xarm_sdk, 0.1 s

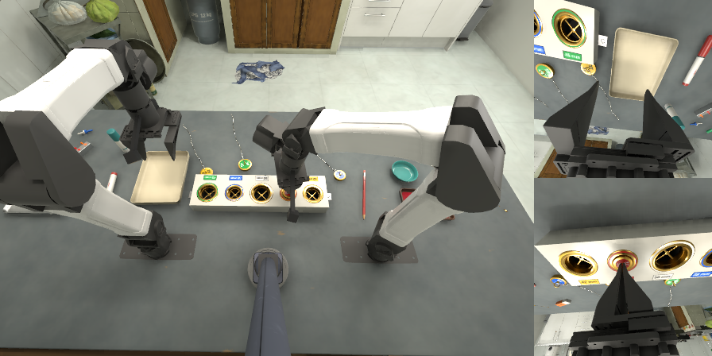R 205 -56 61, 23 3 -97, -14 99 0, 2. L 259 295 143, 0 0 -100, 0 100 0, 75. Camera -92 1 629, 51 1 -86, 2 -100 0
right.set_servo_cartesian([205.1, -56.3, 60.9, -179.8, 13.1, -171.9])
right.set_gripper_position(18)
left.set_servo_cartesian([259.0, 295.1, 143.4, -179.9, -0.2, -179.9])
left.set_gripper_position(850)

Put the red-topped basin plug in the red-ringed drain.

right.set_servo_cartesian([204.3, -56.1, 61.1, -179.9, 12.9, -171.8])
right.set_gripper_position(211)
left.set_servo_cartesian([259.0, 295.1, 143.3, -179.9, -0.3, -179.9])
